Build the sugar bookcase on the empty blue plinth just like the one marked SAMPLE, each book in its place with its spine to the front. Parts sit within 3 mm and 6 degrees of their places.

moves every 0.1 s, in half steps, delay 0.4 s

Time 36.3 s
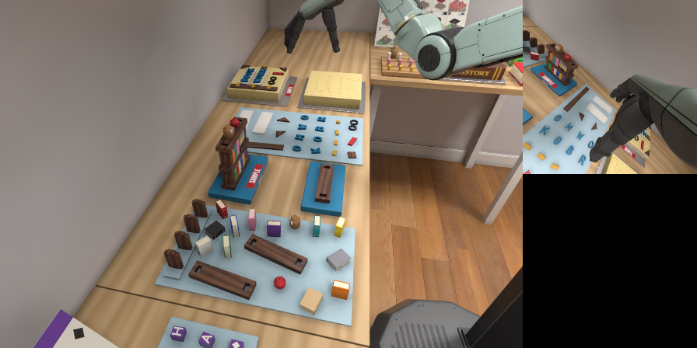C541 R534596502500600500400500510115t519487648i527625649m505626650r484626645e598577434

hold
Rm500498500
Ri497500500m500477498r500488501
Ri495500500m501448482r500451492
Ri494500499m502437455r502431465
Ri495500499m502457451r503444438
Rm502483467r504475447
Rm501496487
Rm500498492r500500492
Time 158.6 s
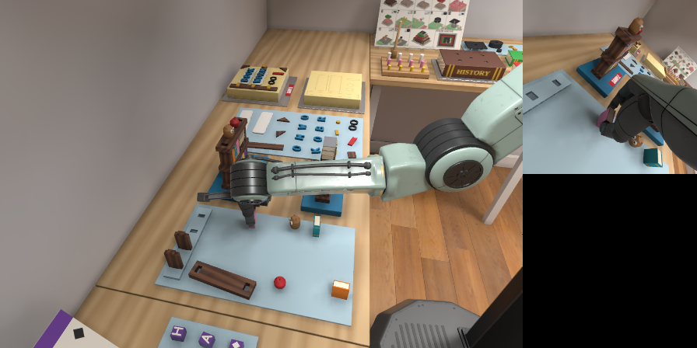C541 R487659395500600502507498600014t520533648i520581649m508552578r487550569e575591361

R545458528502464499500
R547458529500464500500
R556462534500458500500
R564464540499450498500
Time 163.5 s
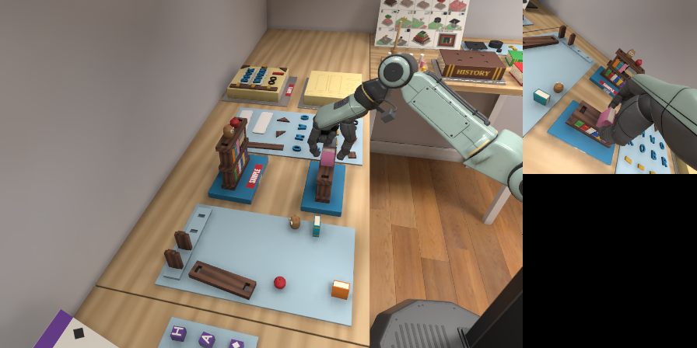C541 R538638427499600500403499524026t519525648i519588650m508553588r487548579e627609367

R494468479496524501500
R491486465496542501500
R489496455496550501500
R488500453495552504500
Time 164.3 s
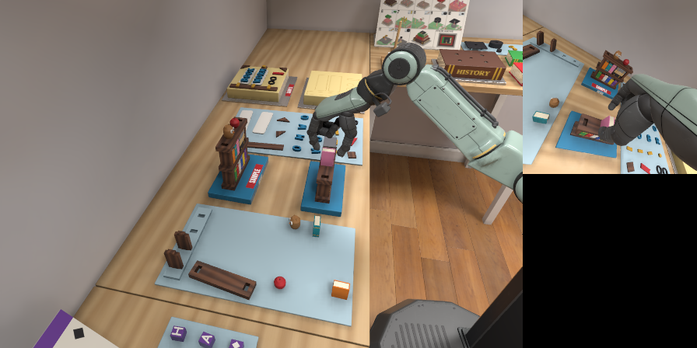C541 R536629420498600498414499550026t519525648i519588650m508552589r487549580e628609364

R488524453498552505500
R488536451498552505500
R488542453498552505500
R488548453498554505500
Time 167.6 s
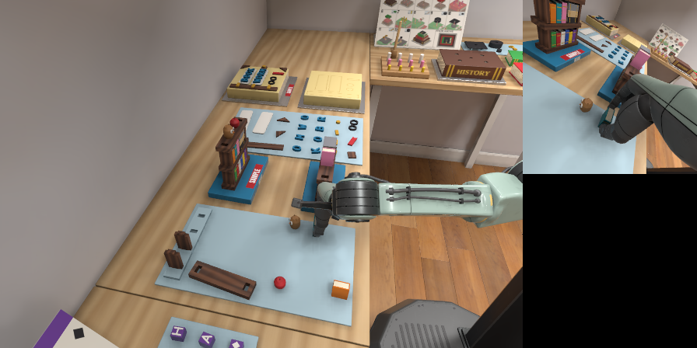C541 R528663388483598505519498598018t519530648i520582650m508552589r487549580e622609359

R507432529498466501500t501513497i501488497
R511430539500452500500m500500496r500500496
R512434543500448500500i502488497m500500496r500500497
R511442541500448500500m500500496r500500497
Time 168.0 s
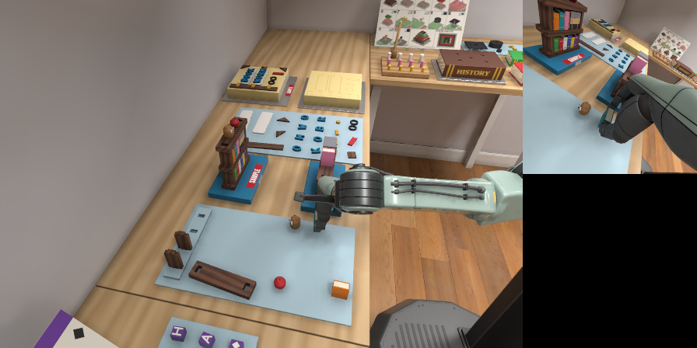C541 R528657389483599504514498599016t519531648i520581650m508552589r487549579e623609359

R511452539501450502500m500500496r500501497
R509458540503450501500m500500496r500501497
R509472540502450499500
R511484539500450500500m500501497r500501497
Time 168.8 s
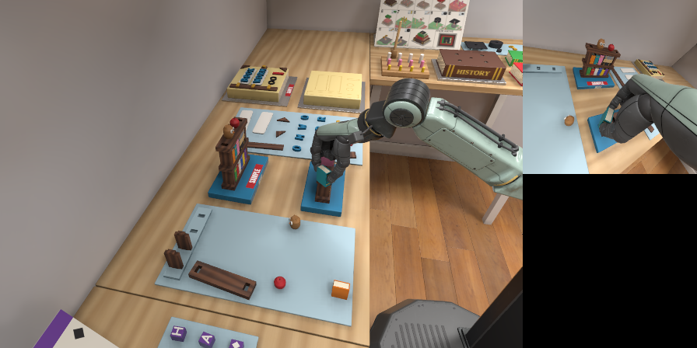C541 R533634405486599491443499582015t519532648i521580650m509552579r487550570e636609358

R509502540500448500500
R509502540500450500500
R507506529500464500500
R503510514500482500500
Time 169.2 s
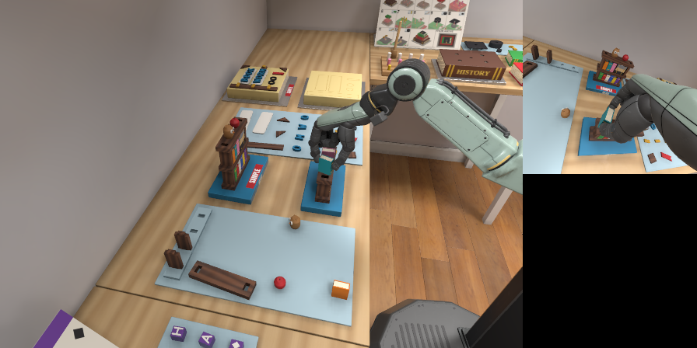C541 R535633414489598486417499555015t519532648i521580650m509554576r487551568e633610360

R501508504
R501504497502498499500
hold
R500500500500500500500
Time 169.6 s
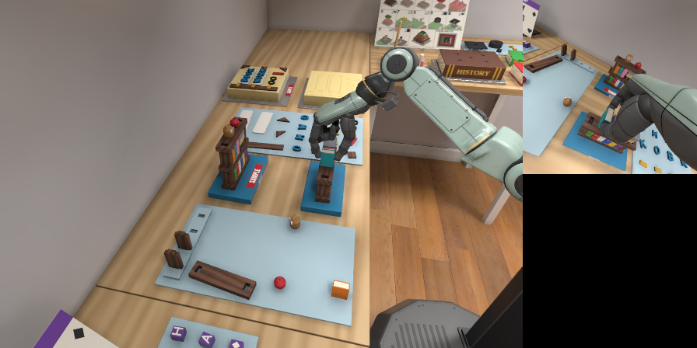C541 R537634421494598483404499527016t519532648i520580650m508554576r487551568e626609368

hold
R501502502
R501504504498502501500
R502506506
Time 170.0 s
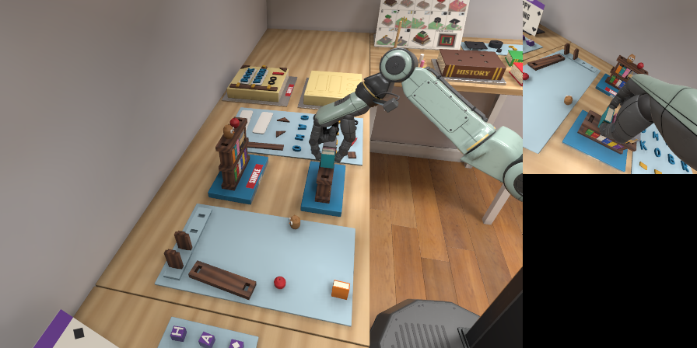C541 R537635421494599484403499525016t519532648i521580650m508554576r487551568e626609368

R500508506499502503500
R500510504499502503500
R501512502
R500510500
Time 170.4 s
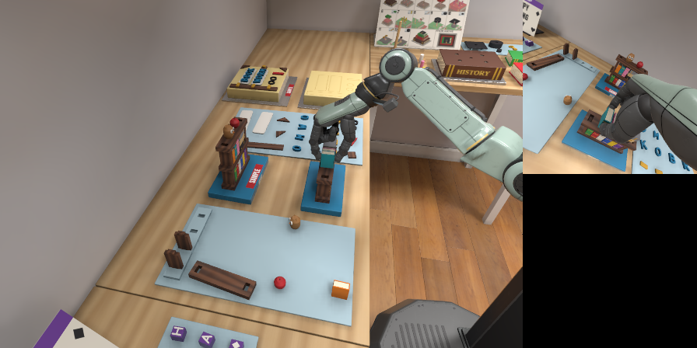C541 R537636422494598483403498526016t519532648i520580650m508554576r487551568e626609368

R500506500t502512497
hold
hold
R500502500t501511498i501490498
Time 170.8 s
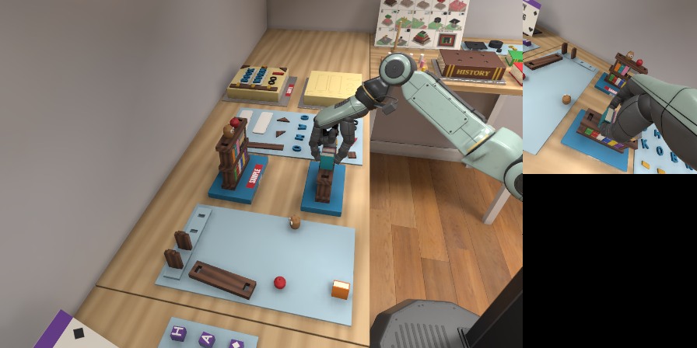C541 R537638423493598482404498527016t519532648i520580650m508554576r487551568e626609368

Rt500505499i500495499
Rt499500500i501500500
Rt500499500i500501500
hold
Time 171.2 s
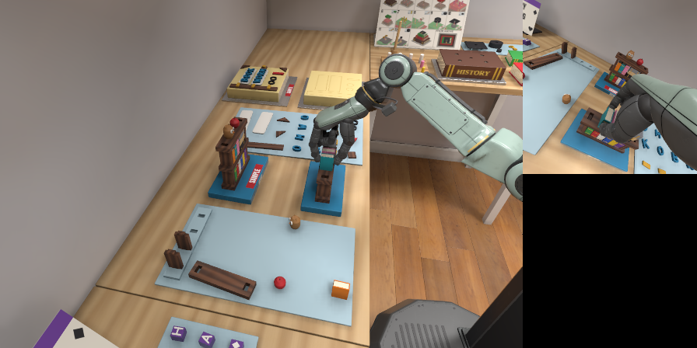C541 R537639423492598482404497527015t520532648i520580650m508554576r487551568e627609368

Rt500499500i500501500
Rt500498500i500502500
Rt500494500i499506500m500499502r500499502
R500494500i499505500m500499506r500498506
R500484500m500500507r500499506
R499460498m499500507r500499507
R500438489502500499500m499500507r500499506
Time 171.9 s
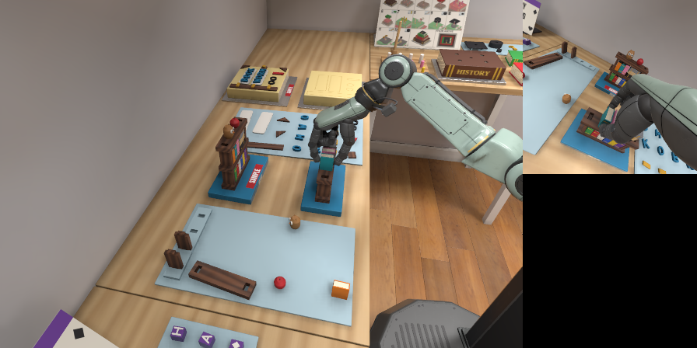C541 R537639423493598482404498527019t520530648i520583650m508554576r487551568e627609368

R499428464505500496500m500500503
R497430437506500493500m500500503
R494450412508500493500m500500502r500500501
R494472400510500492500
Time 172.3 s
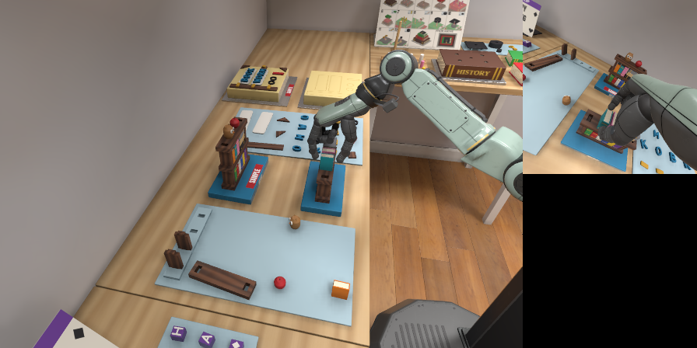C541 R537635422492598482404497527026t520525648i519588650m508553584r487550575e626609369

R496492399509500490500m500500501
R496506405509500490500
R494514412510500492500
R495526414508500493500
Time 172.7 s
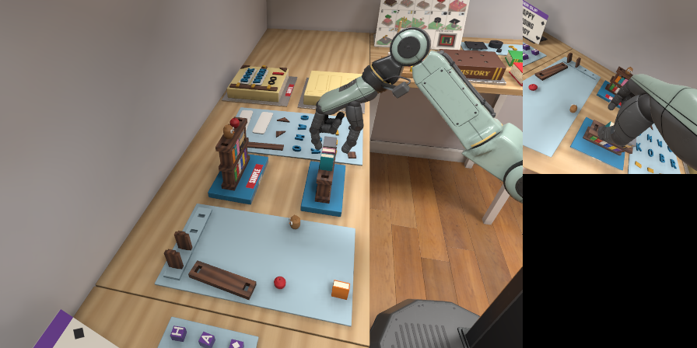C541 R537620410496599488404500527027t520524648i520588650m508552588r487549579e626609366

R495536414508500493500
R497544413508498493500
R495548414509500495500
R496550416509500495500
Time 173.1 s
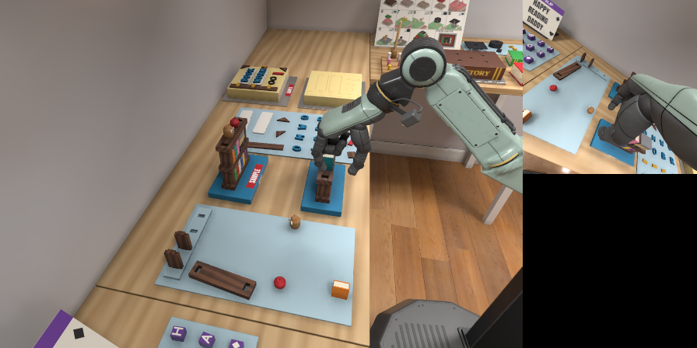C541 R536621389503600496404504528027t520524648i520588650m508552589r487549579e631609361

R495552414508500493500
R496558412508500493500
R495566410508500493500
R497568424506500493500
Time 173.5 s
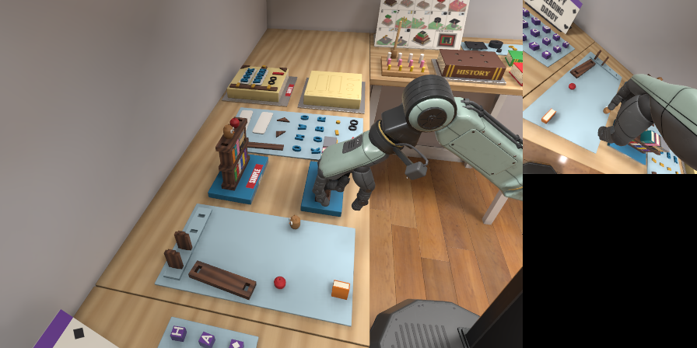C541 R535630370509600504404507528027t520524648i520588650m508552589r487549579e637609359

R497562452503500497500
R498548477
R500528494500500500500
R501512502
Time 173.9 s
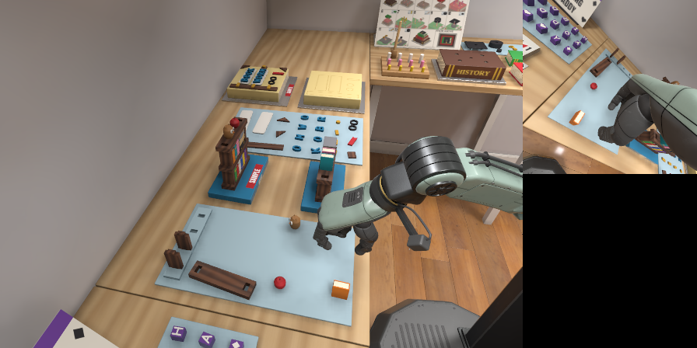C541 R534643351515598511405511529027t520524648i520588650m508552589r487549579e636610360

R501504502
hold
hold
hold
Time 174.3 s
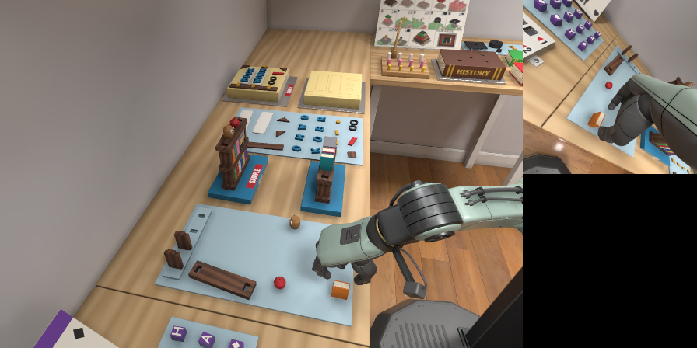C541 R534654344516598514405512530027t520524648i520588650m508552589r487549579e634610359

R500510500
R502522499497500499500
R502532499
R500536500500502500500
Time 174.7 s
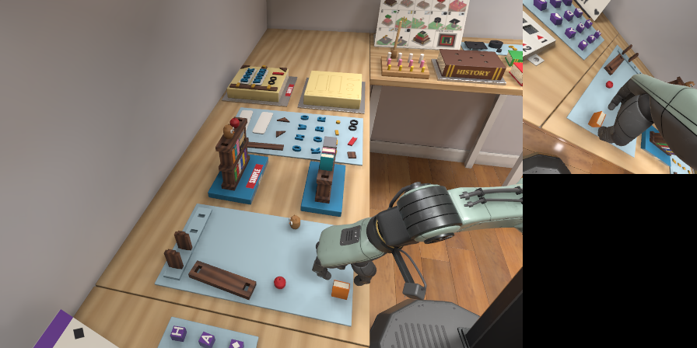C541 R534654344516598513405512530027t520524648i520588650m508552589r487549579e635610359

R500534500
R500524500
R500512500
hold
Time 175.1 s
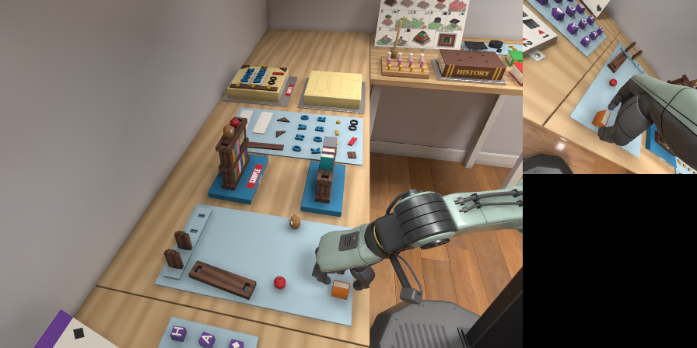C541 R534660344517598512405513530027t520524648i520588650m508552589r487549579e635610360

hold
hold
R500500500t500503501i500496500
R500502500t500504500i500495500
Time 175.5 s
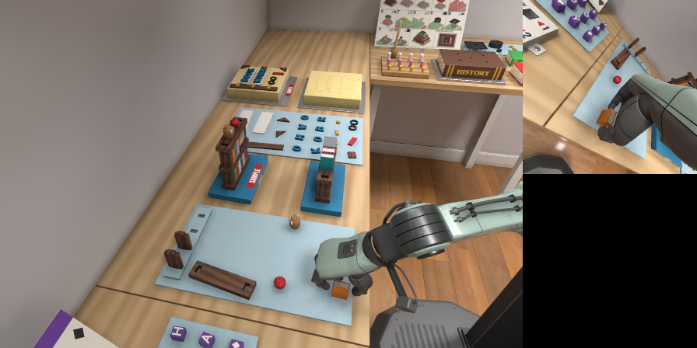C541 R534664344517598513406513531027t520524648i520588650m508552589r487549579e636610360

Rt500504500i501495500
Rt500505500i501494500
Ri501495500
Rt500504500i500495500
Rt500502499i500496499
Rt500507498i500492498m500500497r500500498
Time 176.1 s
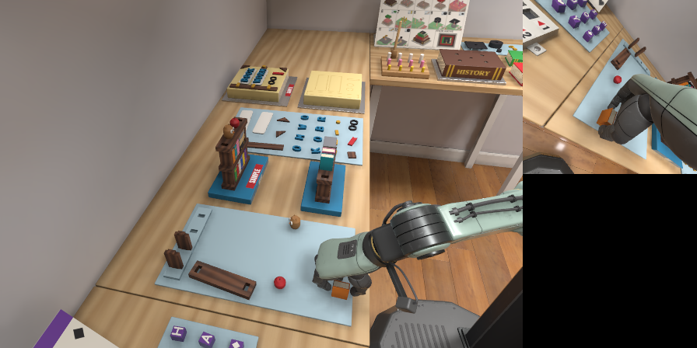C541 R534664344517598513406512530021t520528649i520584650m508552589r487549579e636610360

R500494500t501512497i502488497m500500496r500500496
R499482503m500500496
R499460515t501513498i502488497m500500496r500500497
R501438536m500500496r500500497
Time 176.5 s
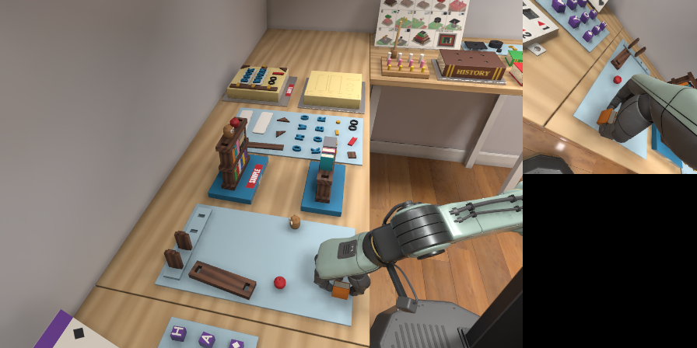C541 R534664344517598513406512530017t520530649i520580650m508552589r487549579e636610360

R501422570500498500500m500500496r500500497
R502414600i501487497m500500496r500501497
R502424613m500500496r500501497
R502438613501498497500
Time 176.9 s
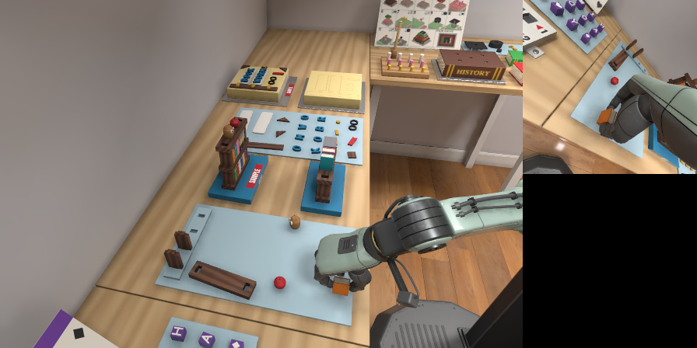C541 R534660346517598513406512530015t520532648i521579650m508553584r487549575e636610360

R502458611t501512497m500501497r500501497
R500480611502498499500
R502492617
R503498619502498499500r500501499
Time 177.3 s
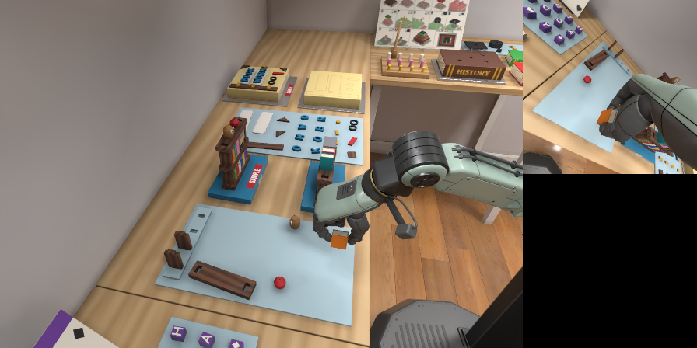C541 R535642365516598512405512529014t520532649i520579650m508553579r487550571e636609359

R501500615
R502502606
R500500585
R500500551
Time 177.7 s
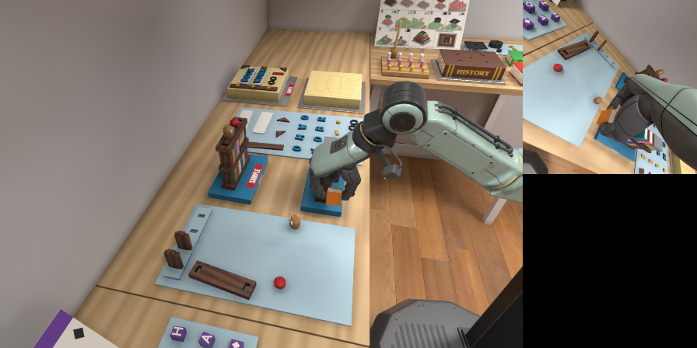C541 R535636390517598512405513528015t520532649i520579650m508554576r487551568e632609360

R500500522
R500500506
R500500500
hold
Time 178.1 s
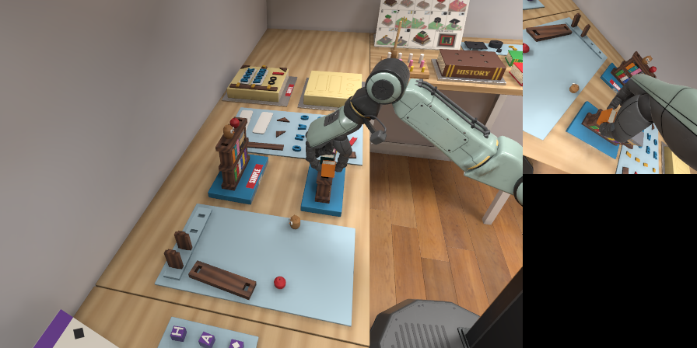C541 R535636413517598512405513527015t520532649i520579650m508554576r487551568e625609364

R499500498500498500500
hold
hold
R501502502501500502500
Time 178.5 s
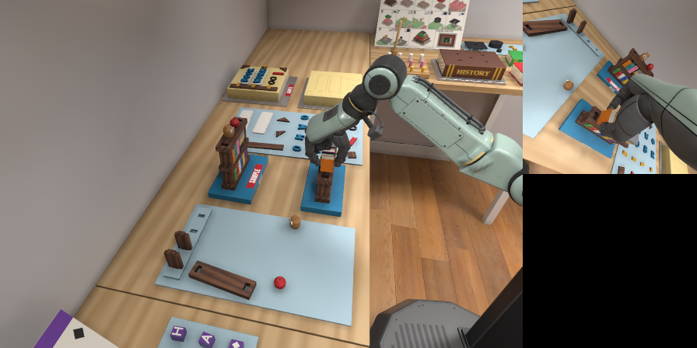C541 R536636416517598513405513527015t520532649i520579650m508554576r487551568e624609365

R501504504502498506500
R501506504500496506500
R501508504500496506500
R501510504
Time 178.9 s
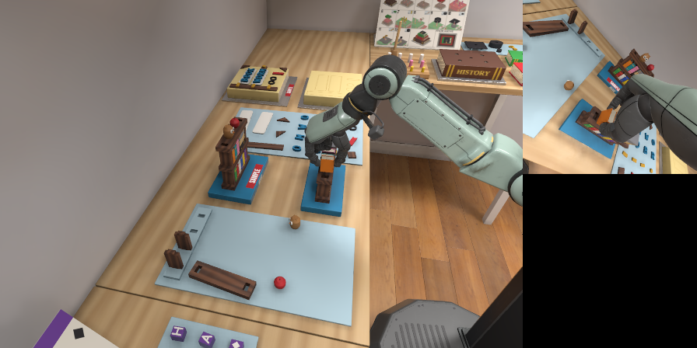C541 R536637416517598513404513526015t520532649i520579650m508554576r487551568e624609365

R500510500
R500508500
R500506500
hold
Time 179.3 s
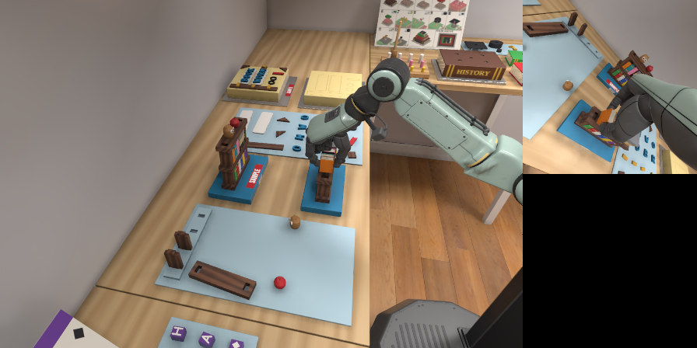C541 R536638417512598514403509524015t520532649i520579650m508554576r487551568e627609364

hold
R500500500t500509498i501490497
Rt500503499i500497499
Rt500499500i500501500
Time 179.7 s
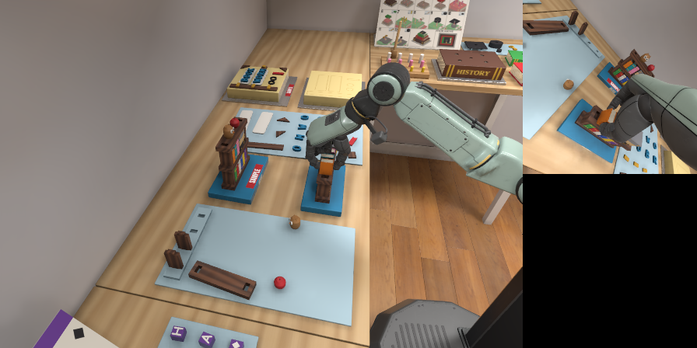C541 R536640417512598514403508524015t520532649i520579650m508554576r487551568e628609364

hold
hold
Rt500499500i500501500
Rt500497500i499502500
